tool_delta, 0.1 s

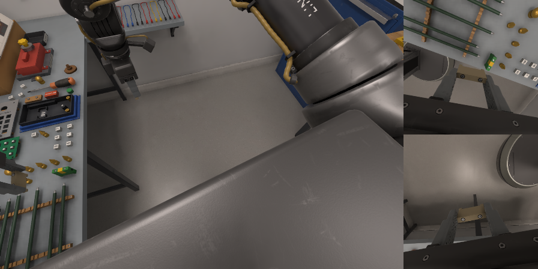R -215 411 398, 0 100 1, 44 1 -90, 47. L -442 416 107, 0 100 0, -44 0 90, 47. Base. Camera 1388, 0 88 48, 100 0 0

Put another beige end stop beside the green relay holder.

R500500500500500500487 L500500500500500500488 B500500546
